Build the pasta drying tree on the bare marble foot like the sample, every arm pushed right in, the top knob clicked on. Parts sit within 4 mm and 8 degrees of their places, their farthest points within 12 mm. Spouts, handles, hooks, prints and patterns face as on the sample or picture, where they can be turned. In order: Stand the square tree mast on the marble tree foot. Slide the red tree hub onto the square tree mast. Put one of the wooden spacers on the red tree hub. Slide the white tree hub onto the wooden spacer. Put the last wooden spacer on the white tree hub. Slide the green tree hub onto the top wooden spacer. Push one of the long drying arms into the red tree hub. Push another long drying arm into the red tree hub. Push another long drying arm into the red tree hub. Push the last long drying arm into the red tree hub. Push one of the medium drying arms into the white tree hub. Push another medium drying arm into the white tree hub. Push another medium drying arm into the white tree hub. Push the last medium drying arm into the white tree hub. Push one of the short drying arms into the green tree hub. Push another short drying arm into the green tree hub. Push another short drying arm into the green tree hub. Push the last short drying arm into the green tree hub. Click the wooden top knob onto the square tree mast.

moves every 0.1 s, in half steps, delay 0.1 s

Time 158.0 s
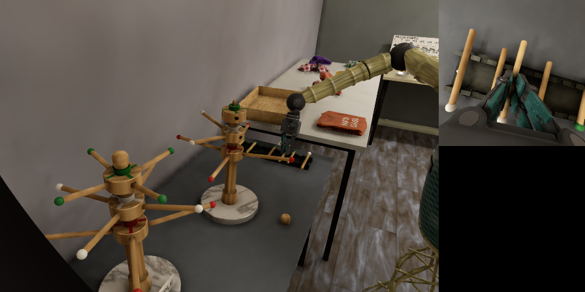C528 R580677568485595473413500549010e697570584

R472432427502528499500e490470497
R466430416503532498500e480466497
R464430410502534496500
R465432404500536497500
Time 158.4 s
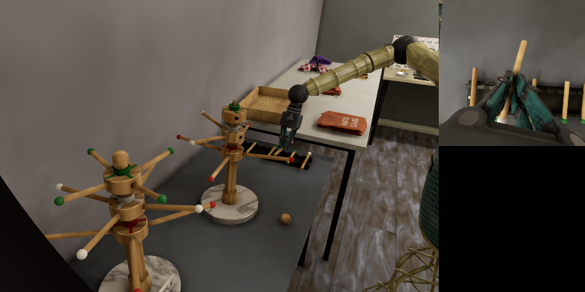C528 R574662554481596479424499565010e695563584

R465432404500536497500
R469432402500538497500e447446484
R471434402502540496500e443448482
R471436402502542496500e438444478
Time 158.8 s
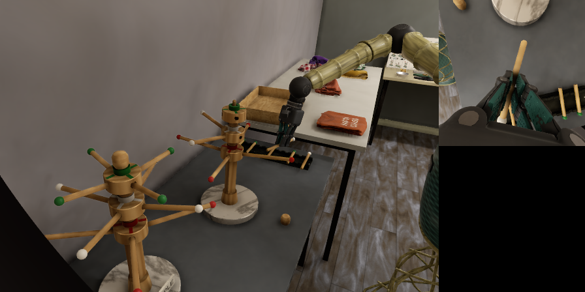C528 R566647533477596486445500584010e685551581

R471436402500544497500e430438472
R475438400500546497500e428434466
R476438399499546496500e422432457
R476440399499548496500e416430449
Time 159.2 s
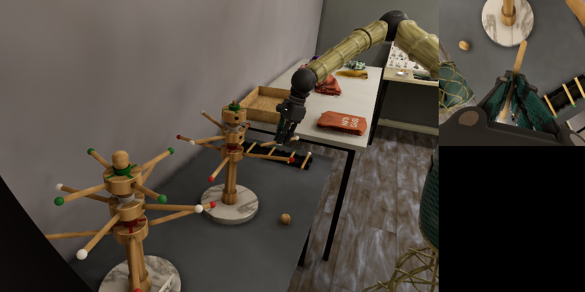C528 R560633511476597494476500597010e670537575

R477442396499550496500e413430442
R477446396499552496500e412432433
R473448394499554496500e411434424
R467454396499554496500e407438416
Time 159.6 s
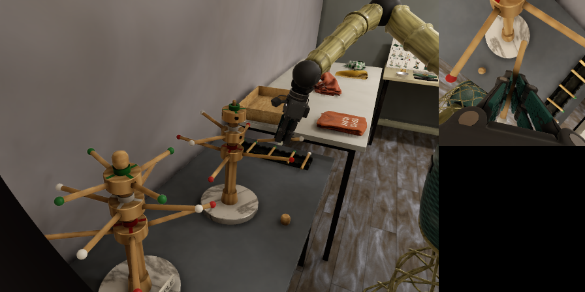C528 R555621488479598503513500599010e651521562

R458458394498556497500e407442409
R447466400498556497500e409454405
R440472410499554498500e415466406
R438478428497548500500e429478418
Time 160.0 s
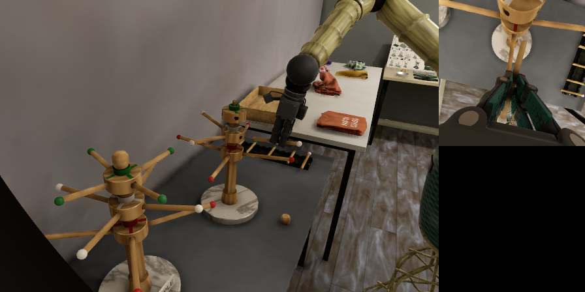C528 R546611466485598510553500585010e630509542

R444484447497538500500e446488435
R461490469497526500500e465496459
R478494486498516501500e482498478
R490496497
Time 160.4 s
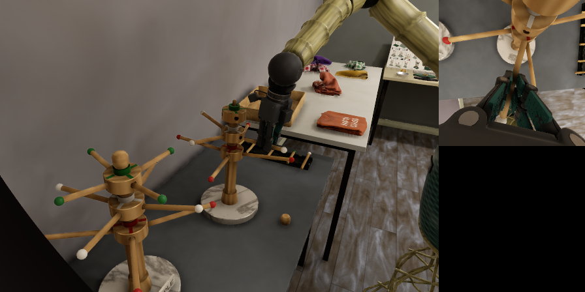C528 R534608453489599512575500566010e618506527

R497500500500502500500
hold
hold
hold
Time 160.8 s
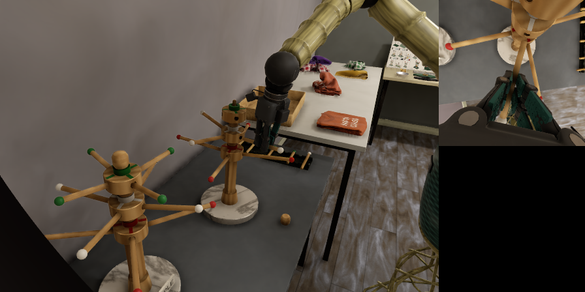C528 R533608453489599513578500563010e617506526

hold
hold
R501500502
hold
hold
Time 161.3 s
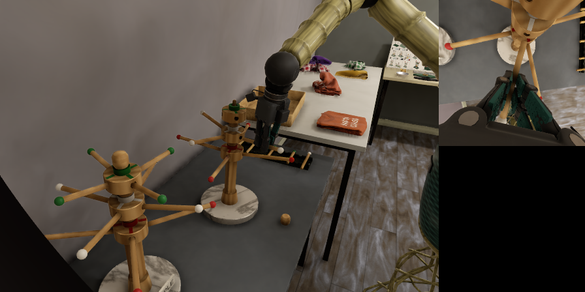C528 R533608453489599513578500563010e617506526

hold
R497500502
R494500505
R490500510
R488502514
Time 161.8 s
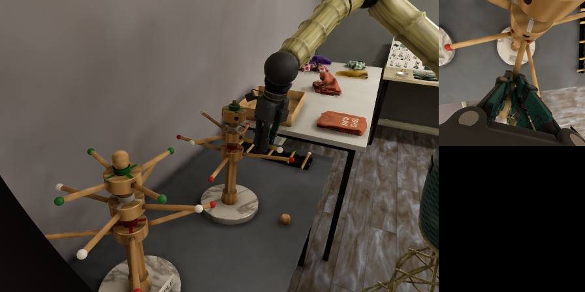C528 R532608454489599513578500563010e617506526

R488500514
R488500514
R488500514
R489500513e500510510
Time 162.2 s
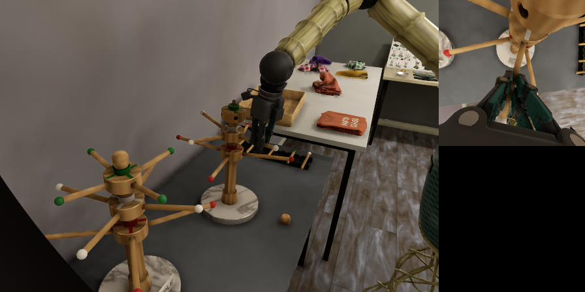C528 R530608457490599512578500563010e617507527

R489500513
R488502514
R488502514
R488502514
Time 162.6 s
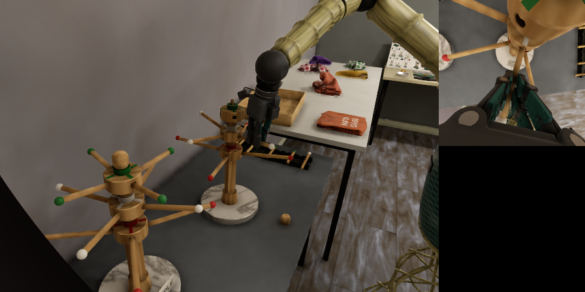C528 R527608460490599512578500563010e616508528

R491500511
R493500507
R498502501
R502502496
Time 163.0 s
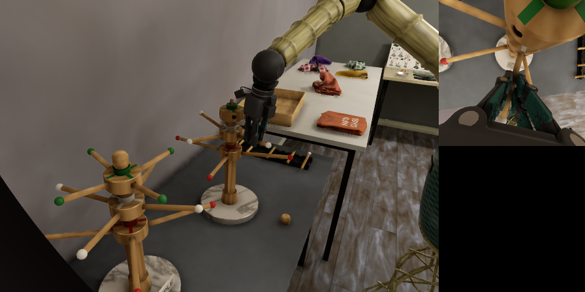C528 R526608462490599512578500563010e616509529

R504502495501500502500
R505502494
hold
hold
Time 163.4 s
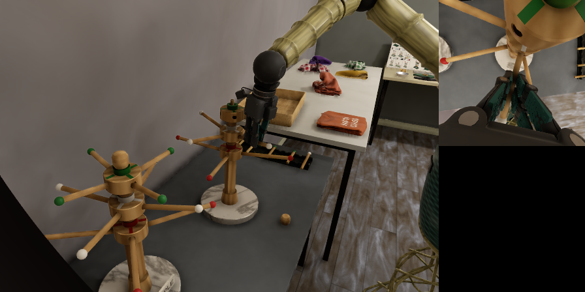C528 R526609461489599513578500563010e616508528

hold
R502500499
R502500499499500498523
hold
hold
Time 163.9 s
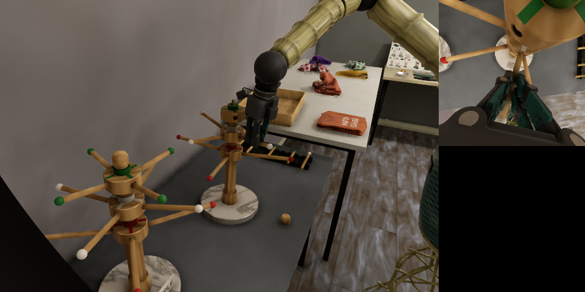C528 R527609461489599513578500563011e616508528

hold
R500498500
R500490500e504502505
R500482500500498500500e507498507
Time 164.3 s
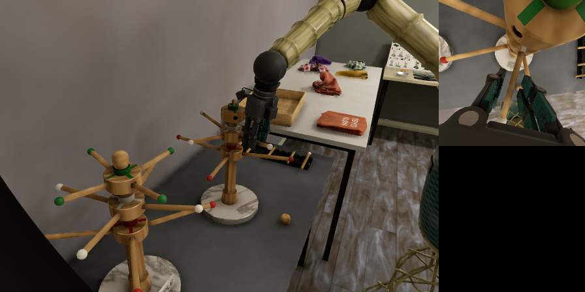C528 R527609461490599513578500563033e616508528

R502470506500494500500e515492511
R509460516500486500500e526490518
R519462533501474502500e543496538
R531474549501464502487e555506556
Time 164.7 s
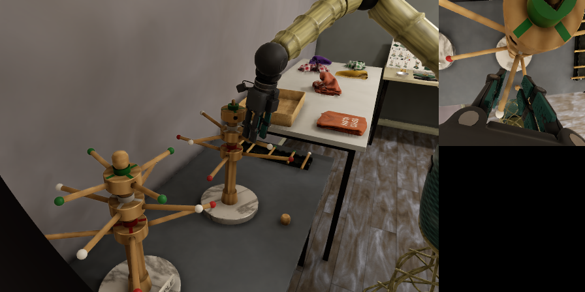C528 R527602462489599512574500567033e620507531

R542496568501454502500e568520574
R552518576501448502500e575532584
R559538578501448502500e580544587
R562550576501450504500e580554583
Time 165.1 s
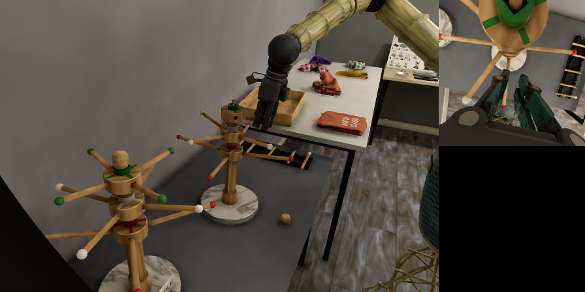C528 R536601476484598508548500588020e634511546

R562560572501452504500e581558577
R561566567501452502500e579560571
R560566565501454502500e580560563
R559568568500456503500e585564560
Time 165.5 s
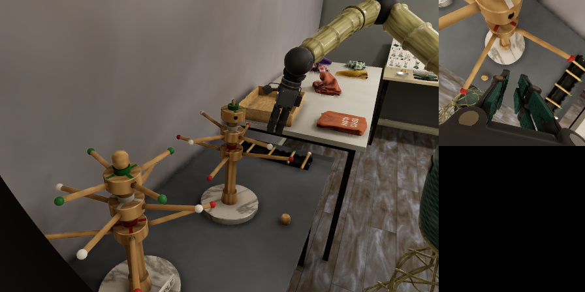C528 R550614492479598502512501599020e652523563

R559568568501456504500e589566554
R559570568500458503500e590568549
R558566567500458503500e591566540
R559566568500458503500e593562534
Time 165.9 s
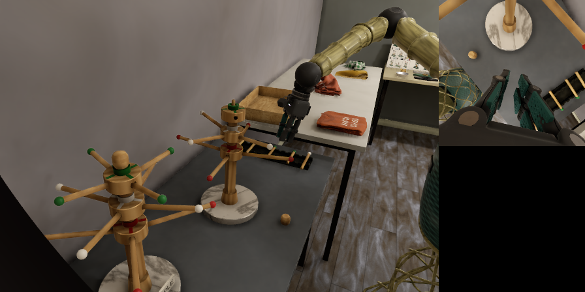C528 R563629508477597494479501598020e671538576

R559566568500460503500e592562528
R559566571500462503500e590560522
R557564572500462503500e588556516
R557562572498464501500
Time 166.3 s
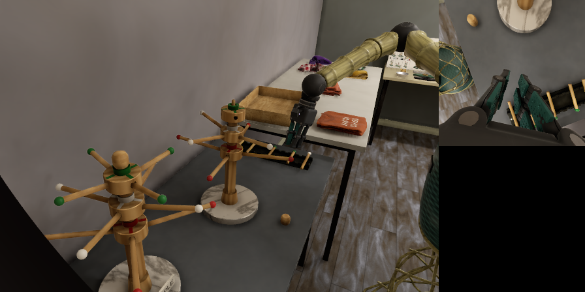C528 R576644523477596487450500587020e692552582

R557562572498466501500
R555562573500466503500
R555560573500466503500e566544499
R555558573498466501500e558542498
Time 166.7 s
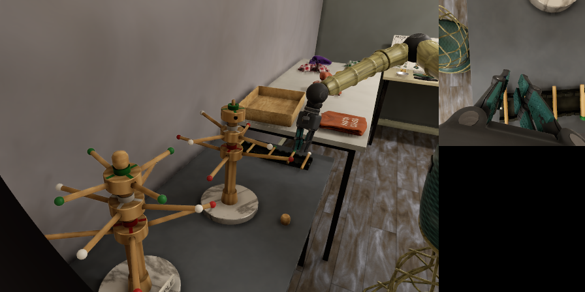C528 R589658540480596479429500570020e709562583

R552554569498470501500
R542546558498474501500
R530534542500480500500
R519522526500486500500
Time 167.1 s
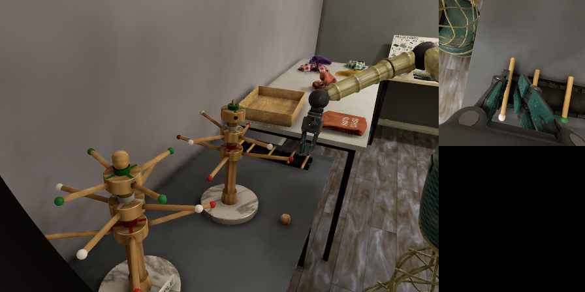C528 R600670555484595474415500552020e720569583

R507508510
hold
R499498498
hold
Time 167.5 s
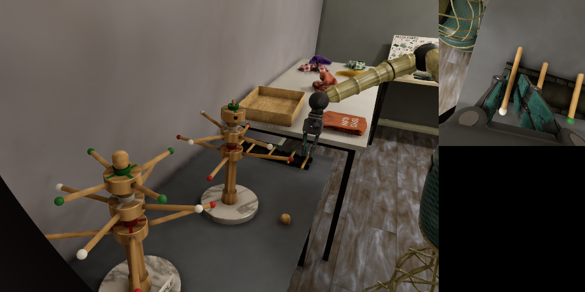C528 R603673558486595472412500547020e721571582

hold
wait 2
R498498497
hold
hold
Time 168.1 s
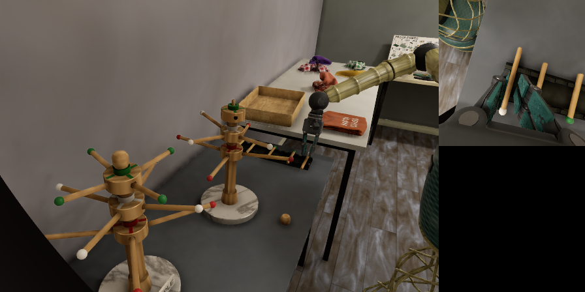C528 R602673558486595473412500547020e721570582

hold
R500508500
R500518500
R500530500500498500500
R500536500
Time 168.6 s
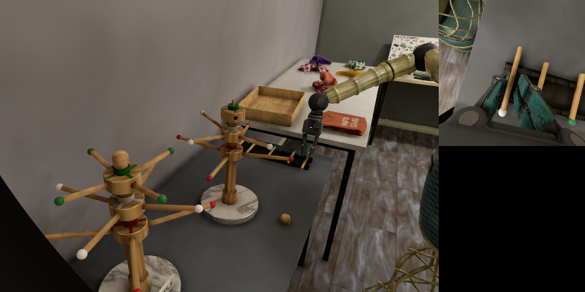C528 R602675558486595473412500547020e720571583

R500530500
R502518499
R500508497
hold
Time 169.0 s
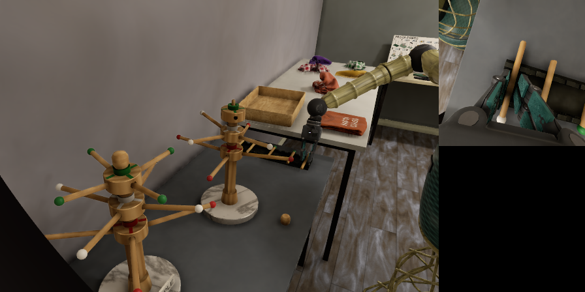C528 R602681559486595472411500546020e717572583

hold
R500498500501500502480
hold
hold
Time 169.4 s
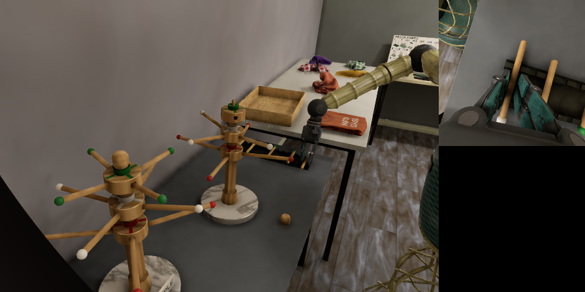C528 R602682559485595473411499546020e717572583

R499500498
hold
hold
hold
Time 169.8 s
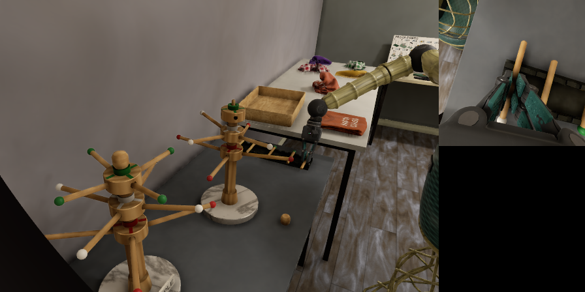C528 R602682558485595473411499546010e717572583

hold
hold
hold
R499490498
R498478497e509502499
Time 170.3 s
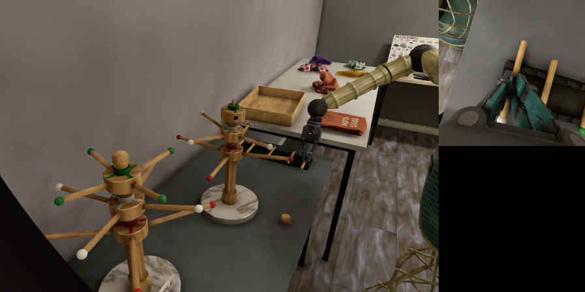C528 R602682558485595473411499546010e717572583

R489462488
R476448478500502497500
R459434463500504497500
R444428449502504499500
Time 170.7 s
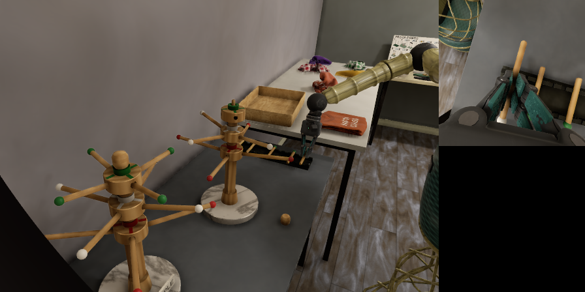C528 R598672555486595473412500547010e717570583

R435428441502506499500e441466503
R433428438503510498500e431462500
R427428437503512498500e424456498
R427428439503514498500e419454494
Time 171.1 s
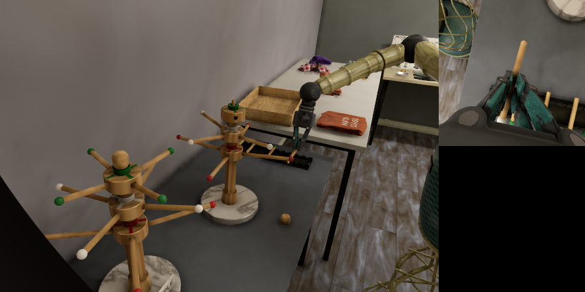C528 R584656542485596476415500552010e705562583

R428426441505516496500e420452491
R427424444505518496500
R427422444505518496500
R429422446506518495500
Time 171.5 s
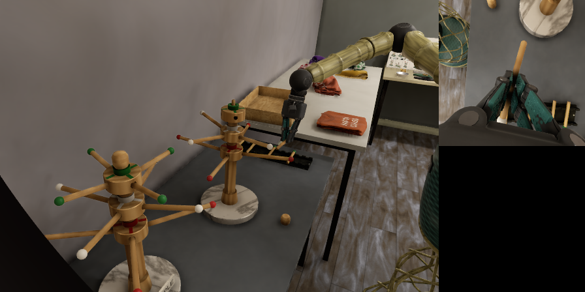C528 R568640530485597481422500563010e687551581

R432422443505516496500e420444471
R432422440503514498500e422450467
R431426439503514498500e420448461
R433428438503512498500e422446457
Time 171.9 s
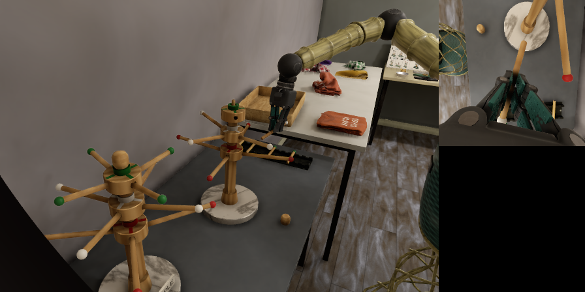C528 R553623517486598487430500572010e669538575

R437434440503510498500e428454458
R445446448502510499500e437464461
R460462462500506500500e455478471
R475478476500504500500
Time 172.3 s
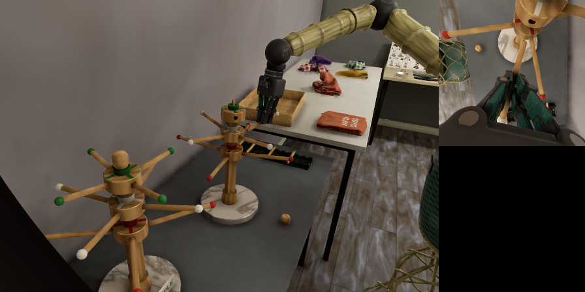C528 R540609505487599490436500577010e653527566

R487490489
hold
hold
hold
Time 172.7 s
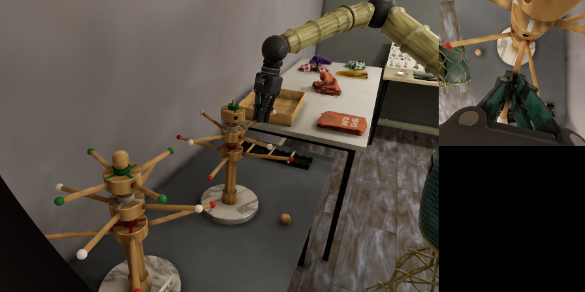C528 R537607503487599490437500578010e649525563

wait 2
R502500499
hold
R500500500
hold
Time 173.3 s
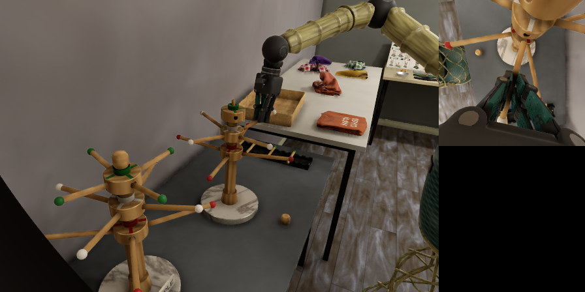C528 R537607503487599490437500578010e649525563

hold
R498500497
R494500495
R489500491
R486502488
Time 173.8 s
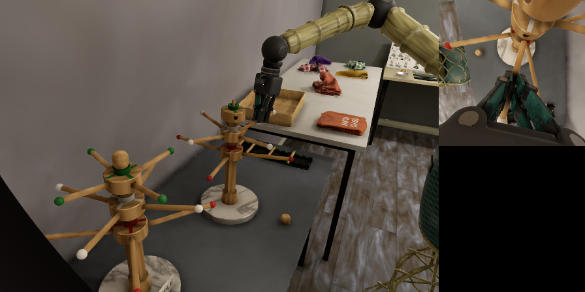C528 R537608502487599490437500578010e648525563

R486502488
R485500489
R485500489
R486500488
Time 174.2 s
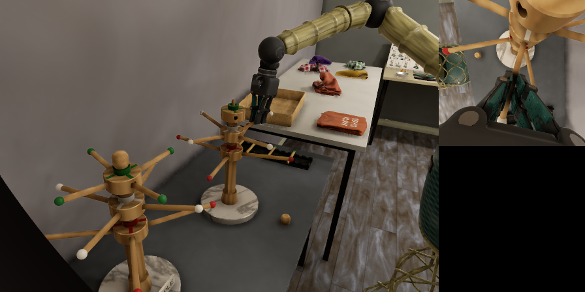C528 R534608500487599490437500578010e645525561

R485502486e483504493
R485502486e483506493
R485502486e483504493
R485502486e484502492
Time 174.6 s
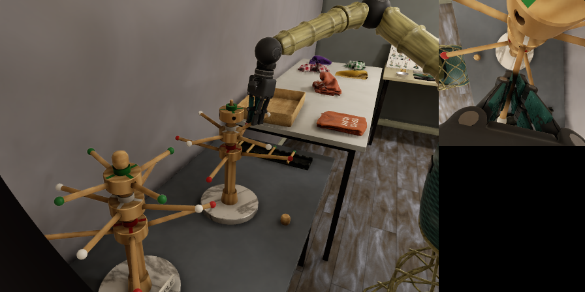C528 R531608498487599490437500578010e642525559

R489500488e488502494
R493500493
R499500498
R503502500
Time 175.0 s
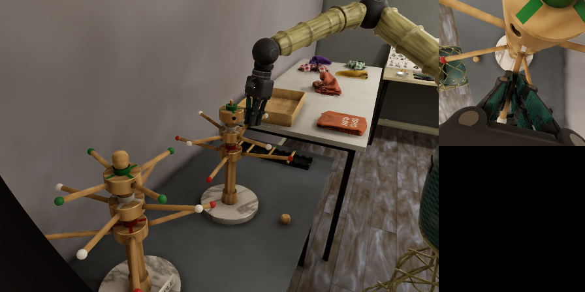C528 R529608496488599490437500578010e639525558

R506502501
R505502504
hold
hold
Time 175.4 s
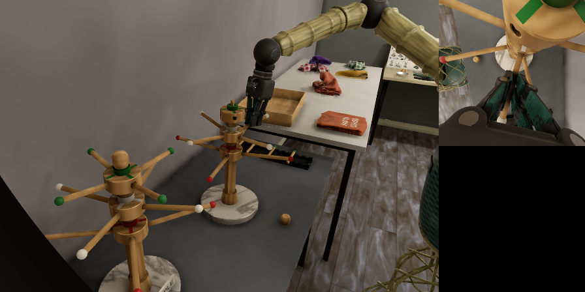C528 R530609497487599490437500578010e641526559

hold
R502500499502500499523
hold
hold
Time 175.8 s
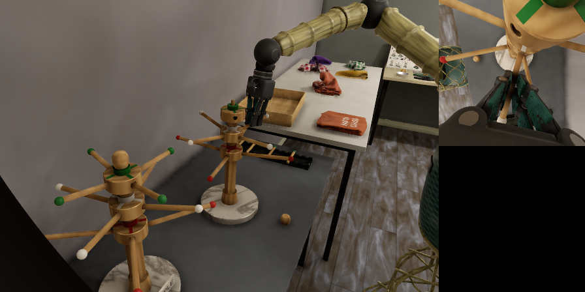C528 R530609497487599490437500578020e641526559

hold
R500498500
R500490500
R500480500
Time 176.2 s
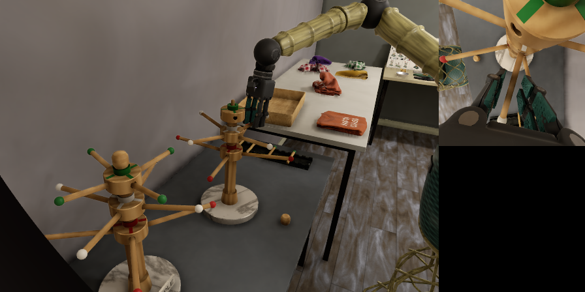C528 R530609497487599490437500578033e641525559

R500468507500498500500
R502460516500494500500
R504462536498488501500e525506517
R507474557498484501487e533522528
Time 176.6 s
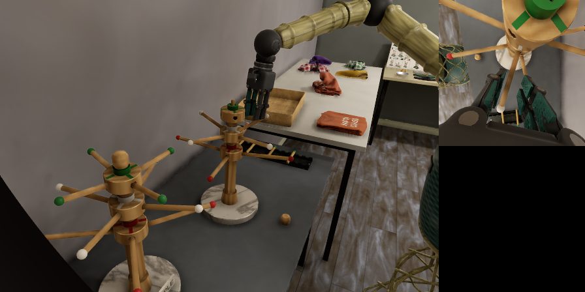C528 R530601500487599489435500576033e643523559

R509498580497478502500
R508518593497476502500
R510540596497476502500e537550537
R512558592497476502500e534560537
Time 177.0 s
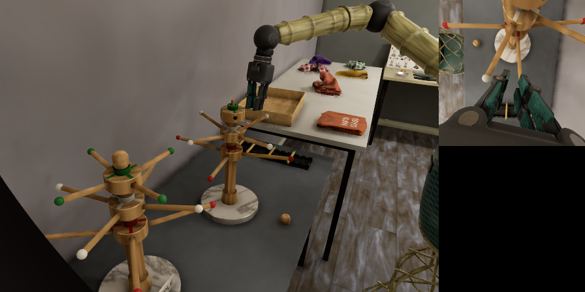C528 R532602518488598485423500564020e651529566

R510570589497478502500e528560532
R509576585497482502500e524556527
R511578581497486502500e522552524
R512582578497490502500e524554522
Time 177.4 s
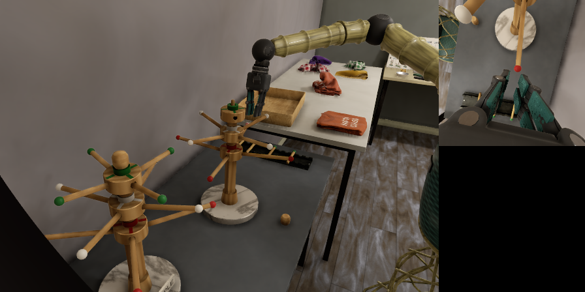C528 R535618537489597480414501551020e657542573

R512582578498494504500e521552519
R511582576498496504500e519548516
R511580576497498502500e515550514
R511580576497500502500e511548512
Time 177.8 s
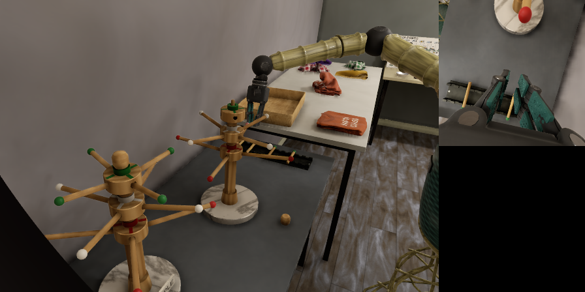C528 R537636555488597477412500547020e661554577

R511584576497500502500e510550510
R511584576497500502500e506552508
R511584576
R511582576500502503500
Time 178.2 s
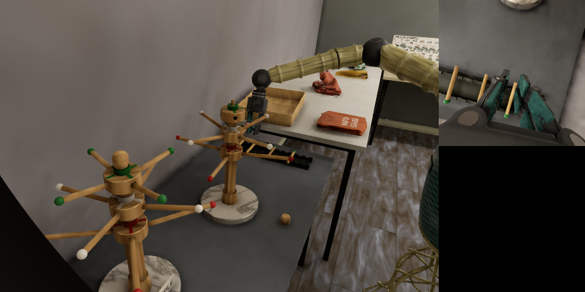C528 R540655572487596474411501546020e663565579

R510574569
R509564557498500501500
R505546541e494534499
R502528523
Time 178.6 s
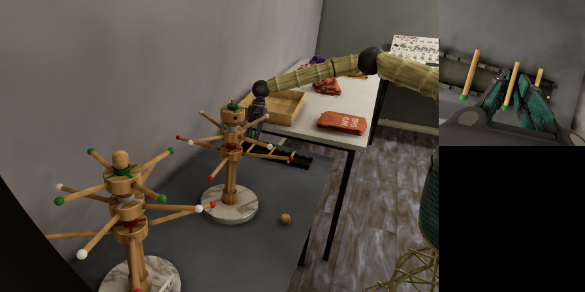C528 R542671587486595472412501547020e661575580

R501512509
hold
hold
R500498500
